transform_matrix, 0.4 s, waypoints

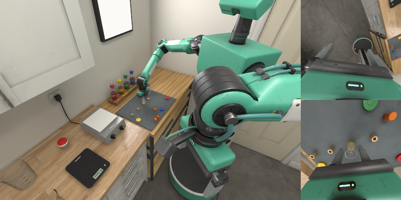R 443 -429 71, -1 0 -100, -84 -54 0, 50. L 541 450 589, 0 0 -100, 0 -100 0, 110. Base. Camera 689 583 932, -23 -74 -64, -95 30 -1
right matrix: 0.543 -0.840 -0.006 0.443 -0.840 -0.543 0.003 -0.429 -0.006 0.003 -1.000 0.071; gripper: 0.050
left matrix: 1.000 0.000 -0.002 0.541 0.000 -1.000 -0.001 0.450 -0.002 0.001 -1.000 0.589; gripper: 0.110
base: 0.000 0.000 0.000

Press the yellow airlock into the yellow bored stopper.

right matrix: 0.533 -0.846 0.003 0.443 -0.846 -0.533 -0.002 -0.429 0.004 -0.001 -1.000 0.072; gripper: 0.000
left matrix: 1.000 0.000 -0.001 0.541 0.000 -1.000 -0.001 0.450 -0.001 0.001 -1.000 0.589
